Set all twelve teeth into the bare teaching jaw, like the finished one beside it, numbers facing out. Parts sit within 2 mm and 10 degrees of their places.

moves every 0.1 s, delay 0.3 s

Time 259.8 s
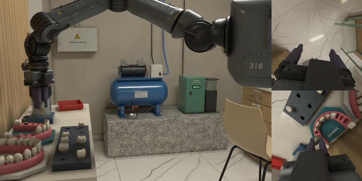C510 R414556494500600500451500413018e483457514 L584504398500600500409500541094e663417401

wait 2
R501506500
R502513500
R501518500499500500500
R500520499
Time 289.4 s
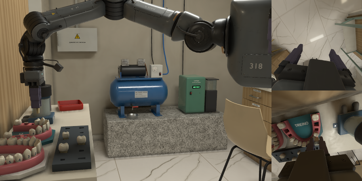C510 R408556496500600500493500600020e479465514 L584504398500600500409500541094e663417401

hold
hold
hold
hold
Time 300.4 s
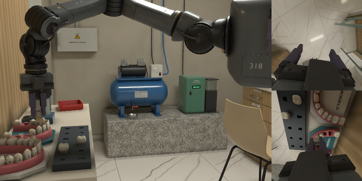C510 R421556466500600499407500463019e478462508 L584504398500600500409500541094e663417401

R487501497500551500500e496504486
R489501498500548500500e497502487
R490500498500542500500
R492501499500530500500
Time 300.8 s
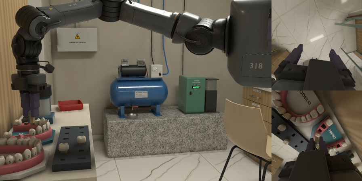C510 R415556465500600500409500541019e475467504 L584504398500600500409500541094e663417401

R496501499500519500500
R498500499500509500500
R499500500
hold
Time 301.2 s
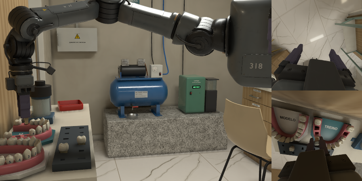C510 R411556464500600500446500584019e474469499 L584504398500600500409500541094e663417401

hold
hold
hold
hold
R500506500500501500500
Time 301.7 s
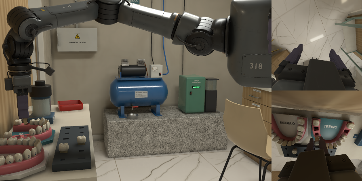C510 R410556464500600500456500590019e474469499 L584504398500600500409500541094e663417401

R500512500
R500517500
R499519499
R500519499
R500517500
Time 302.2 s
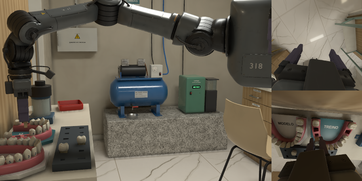C510 R410560464500600500457500590019e474470499 L584504398500600500409500541094e663417401

R500514500
R500512500
R500509500
R500506500
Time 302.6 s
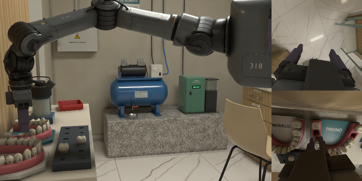C510 R410568464500600500457500590019e473474498 L584504398500600500409500541094e663417401

R500503500
hold
hold
R500501501500500500511
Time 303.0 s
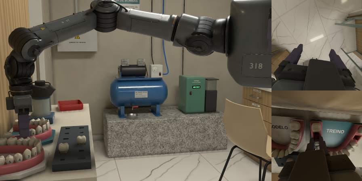C510 R410571464500600500457500590019e472475498 L584504398500600500409500541094e663417401

hold
hold
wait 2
R500499499
hold
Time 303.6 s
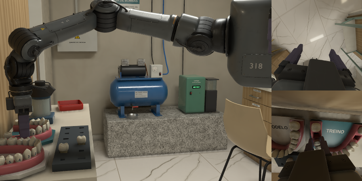C510 R410572464500600500457500590031e472476498 L584504398500600500409500541094e663417401

hold
hold
R500493500
R500485500
R499481500
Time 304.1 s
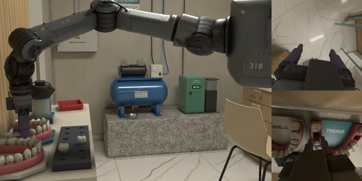C510 R410572464500600500457500590030e472476498 L584504398500600500409500541094e663417401

R501482500500499500509
R508489499500493500500
R517496498500487500500
R530500496500477500500
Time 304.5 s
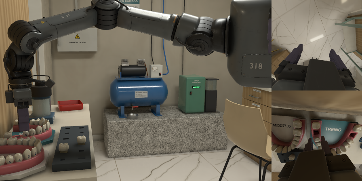C510 R410565464500600500457500590030e473473498 L584504398500600500409500541094e663417401

R539500494500469500500
R547500492500462500500e509489524
R555501492500455500500e513477520
R559502493500453499500
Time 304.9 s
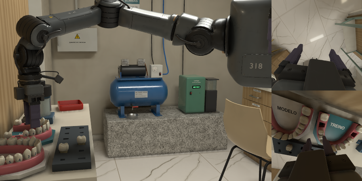C510 R420563462499600500434500575039e474472506 L584504398500600500409500541094e663417401

R558505493500455499500
R549506493500461500500
R533506495500473499500
R518504497500486499500
